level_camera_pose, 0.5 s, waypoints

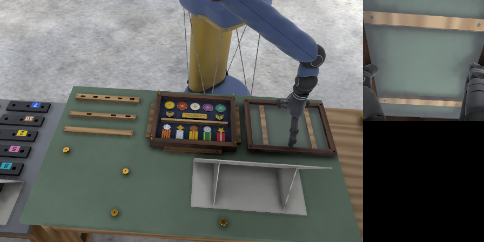R 468 1068 846, 0 100 0, 7 0 100, 152, tips 0 -105 164, 15 108 170, -15 108 170. Base. Camera 1094, 1 78 63, 100 -1 0
R617767462500600500507500600152t500500500i500500500m500500500 B500500500

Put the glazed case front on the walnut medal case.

R617764462500600500507500600152t500459461i500523472m500522475 B500500501
